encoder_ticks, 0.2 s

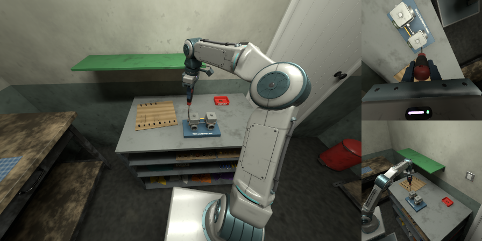R joints 16 32 58 78 -26 84 -34, 560 184 299, 0 1 -100, -96 28 0, 31. Torso joints 510. Camera 4 160 673, 69 9 -72, 13 -99 0
2235,2410,2704,2934,1752,3002,1662,31,510

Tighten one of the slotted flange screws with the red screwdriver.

2257,2442,2767,2925,1709,3025,1367,23,510
